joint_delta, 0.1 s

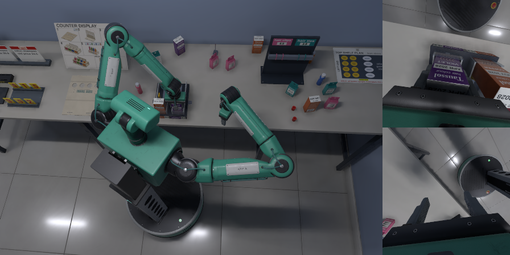R joints 108 59 -86 127 -70 100 -19, 426 -247 243, -1 0 -100, -100 1 1, 76. L joints 137 11 -136 129 -63 41 116, 394 64 107, 1 0 -100, -49 87 0, 57. Torso joints 603. Base. Camera -192 -544 1658, 30 27 -91, 56 -83 -6

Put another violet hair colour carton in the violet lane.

R500500500499500500500500 L495502501498503501495519 B500500500
